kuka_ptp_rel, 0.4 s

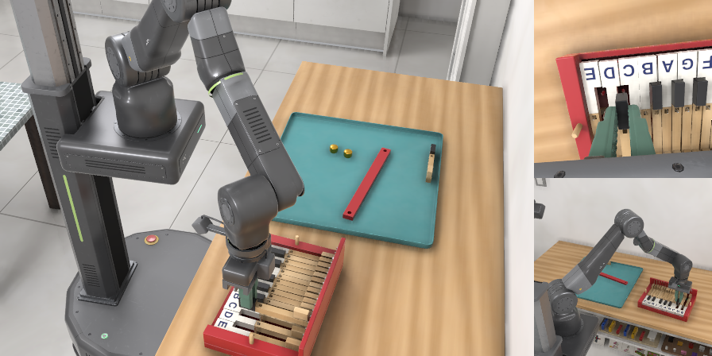R joints 46 57 69 0 54 143, 424 -480 87, 0 -1 -100, 16 99 -1, 11. Torso joints 483. Base. Camera 610 -1197 965, -16 76 -63, 98 20 -1

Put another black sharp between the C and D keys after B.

PTP_REL {A1 -0.05, A2 1.60, A3 0.23, A4 -0.01, A5 -1.82, A6 0.07}
GRIP(0.2)
